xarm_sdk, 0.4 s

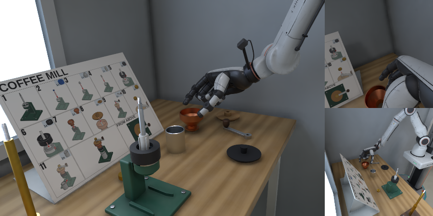R 685 -103 866, 42 64 -64, 84 -54 0, 65, tips 21 7 176, 21 126 178, 9 62 106, -14 57 94, -31 55 85. Base. Camera 230 577 1168, 62 -70 -35, -77 -64 -8
arm.set_servo_cartesian([685.4, -102.7, 865.7, 179.9, -49.9, 57.2])
arm.set_gripper_position(408)
arm.move_thumb(20.9, 7.2, 176.4)
arm.move_index(21.0, 125.8, 178.1)
arm.move_middle(8.8, 61.9, 105.6)
arm.move_ring(-13.8, 57.1, 94.0)
arm.move_little(-30.6, 55.5, 84.6)
base.move(0.0, 0.0, 0.0)

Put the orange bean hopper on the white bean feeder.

arm.set_servo_cartesian([688.4, -98.7, 849.0, 179.9, -49.9, 56.8])
arm.move_thumb(21.1, 6.8, 176.4)
arm.move_index(21.1, 125.9, 178.1)
arm.move_middle(8.7, 61.9, 105.7)
arm.move_ring(-13.9, 57.1, 94.2)
arm.move_little(-30.0, 54.9, 83.7)
